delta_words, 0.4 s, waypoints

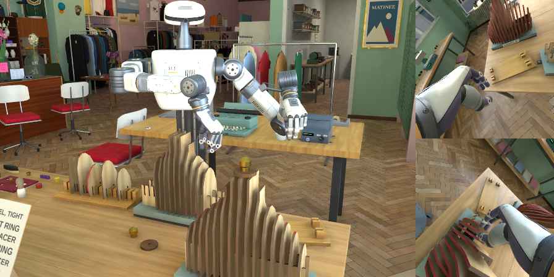R -10 363 1247, -30 95 12, 90 33 -30, 11, tips 15 34 124, 23 60 125, 6 59 125, -10 40 67, -22 39 60. L 302 345 1334, 0 100 0, -11 0 99, 23, tips 15 -28 124, 23 -66 126, 6 -66 125, -10 -40 66, -22 -39 60. Base. Camera 637, 0 26 97, 100 1 0

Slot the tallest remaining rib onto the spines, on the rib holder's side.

R left 78 up 8 away 123 tipnear 1 tipright 4 open 1t500500500i501500500m500500500r500500500l500500499 L right 0 tipaway 0 open 1t500501500i499500500m500500500r500500501l500500500 B500500500
